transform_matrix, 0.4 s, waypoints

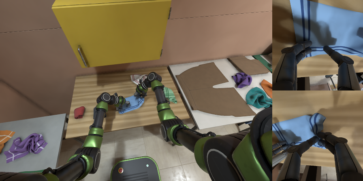R 606 -119 849, 6 10 -99, 7 -99 -10, 0, tips 0 -7 142, 12 7 144, -12 8 144. L 550 17 803, 5 -23 -97, 21 -95 23, 30, tips 0 24 146, 12 -23 147, -12 -23 147. Base. Head -9 54. Camera 105 -11 1654, 57 -9 -82, -15 -99 0
right matrix: 0.996 0.068 0.058 0.606 0.062 -0.993 0.100 -0.119 0.064 -0.096 -0.993 0.849; gripper: 0.000; thumb: 0.000 -0.007 0.142; index: 0.012 0.007 0.144; middle: -0.012 0.008 0.144
left matrix: 0.977 0.208 0.048 0.550 0.213 -0.950 -0.229 0.017 -0.002 0.234 -0.972 0.803; gripper: 0.030; thumb: 0.000 0.024 0.146; index: 0.012 -0.023 0.147; middle: -0.012 -0.023 0.147
base: 0.000 0.000 0.000
head: -0.152 0.951

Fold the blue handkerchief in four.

right matrix: 0.995 0.077 0.067 0.603 0.071 -0.993 0.090 -0.104 0.073 -0.084 -0.994 0.862; thumb: 0.000 -0.004 0.141; index: 0.012 0.005 0.144; middle: -0.012 0.006 0.144
left matrix: 0.977 0.208 0.046 0.548 0.213 -0.949 -0.233 0.020 -0.005 0.238 -0.971 0.813; gripper: 0.034; thumb: 0.000 0.023 0.146; index: 0.012 -0.024 0.147; middle: -0.012 -0.028 0.148
head: -0.152 0.949
